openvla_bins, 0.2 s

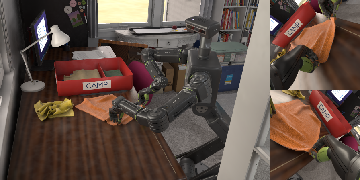R 54 92 1835, -6 88 47, -78 -34 53, 2, tips 18 41 122, 21 59 125, 4 57 125, -13 54 122, -27 55 109. L -97 190 1690, -5 88 48, 19 48 -86, 2, tips 16 -42 121, 21 -59 125, 4 -60 124, -12 -58 122, -28 -60 110. Base. Camera 956, 5 -89 -45

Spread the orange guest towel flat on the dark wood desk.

128 127 127 130 126 128 0 128 128 128 128 128 128 128 128 128 128 128 128 128 128 128 129 124 126 128 128 128 0 128 127 128 127 129 128 128 128 128 128 129 128 128 130 128 128 128 128
